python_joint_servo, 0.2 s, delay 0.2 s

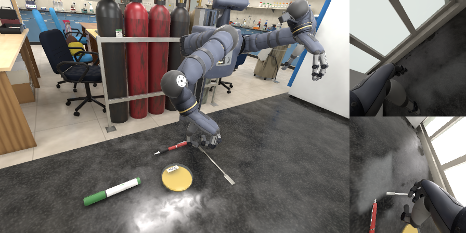R joints 107 11 116 68 98 87 43, 574 -509 41, 17 -12 -98, 57 82 0, 11, tips 17 28 107, 17 66 108, 6 43 74, -10 40 66, -21 40 59. L joints 110 7 -81 82 -107 94 -107, 561 -61 243, 0 0 -100, -100 0 0, 96, tips 15 12 123, 21 -106 124, 4 -106 125, -13 -107 122, -28 -104 102. Torso joints 542. Camera 866 -823 409, -70 48 -53, 52 85 9
right.servo_j([1.866, 0.191, 2.017, 1.195, 1.718, 1.522, 0.743])
right.gripper.move(0.011)
right.move_thumb(0.017, 0.028, 0.107)
right.move_index(0.017, 0.066, 0.108)
right.move_middle(0.006, 0.043, 0.074)
right.move_ring(-0.010, 0.040, 0.066)
right.move_little(-0.021, 0.040, 0.059)
left.servo_j([1.928, 0.119, -1.422, 1.424, -1.871, 1.638, -1.868])
left.gripper.move(0.096)
left.move_thumb(0.015, 0.012, 0.123)
left.move_index(0.021, -0.106, 0.124)
left.move_middle(0.004, -0.106, 0.125)
left.move_ring(-0.013, -0.107, 0.122)
left.move_little(-0.028, -0.104, 0.102)
torso.move(0.542)

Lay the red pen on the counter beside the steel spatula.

right.servo_j([1.922, 0.125, 1.989, 1.478, 1.839, 1.338, 0.877])
right.move_little(-0.021, 0.039, 0.059)
